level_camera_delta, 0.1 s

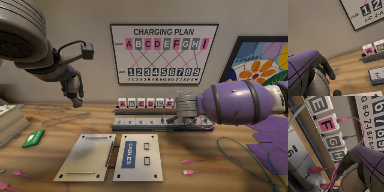R 247 359 378, 61 79 7, 2 -10 99, 9, tips 15 29 124, 15 63 125, 6 44 72, -10 40 64. L -200 191 265, 0 100 0, 39 0 -92, 13, tips 17 -27 106, 18 -67 107, 6 -43 74, -10 -40 66. Base. Head 0 33. Camera 443, 0 54 84, 100 0 0

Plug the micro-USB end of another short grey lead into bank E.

R497470500500500500494t500504499i501496499m500500497r500500498 L475509520500500500499t500499499i500501500m500499500r500500499 B500500500
